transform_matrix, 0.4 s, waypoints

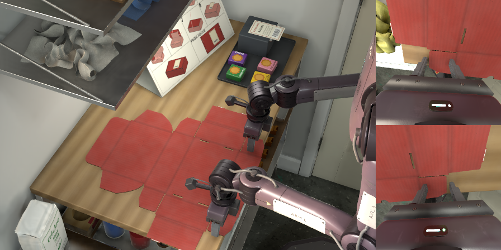R 368 -155 836, 1 -4 -100, -3 -100 4, 56. L 382 162 837, 2 5 -100, -4 -100 -5, 56. Base. Camera 207 915 2135, 22 -62 -76, -94 -33 0
right matrix: 1.000 -0.027 0.008 0.368 -0.027 -0.999 -0.042 -0.155 0.009 0.042 -0.999 0.836; gripper: 0.056
left matrix: 0.999 -0.040 0.020 0.382 -0.041 -0.998 0.049 0.162 0.018 -0.050 -0.999 0.837; gripper: 0.056
base: 0.000 0.000 0.000

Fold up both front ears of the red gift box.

right matrix: 0.999 0.022 0.050 0.386 0.023 -1.000 -0.014 -0.168 0.049 0.015 -0.999 0.839
left matrix: 0.999 0.018 0.051 0.381 0.017 -1.000 0.013 0.150 0.051 -0.013 -0.999 0.840
